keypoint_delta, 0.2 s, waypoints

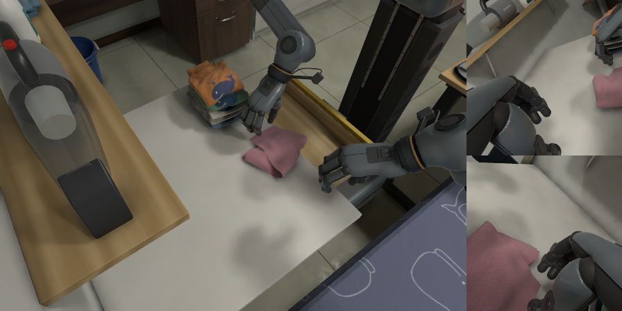R 86 696 595, 0 100 -1, -73 -1 -68, 39, tips 17 19 123, 26 75 125, 6 75 125, -15 75 121. L 225 581 352, -17 98 3, 98 17 -10, 40, tips 17 -19 123, 26 -75 125, 6 -75 124, -15 -75 121. Base. Camera 1496, 0 82 57, 100 0 0

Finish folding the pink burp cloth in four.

R492511491497500498502500506t500501500i500500500r500500500 L499500499504501499496500500t500500500i500500500m500500500r500500500 B500500500
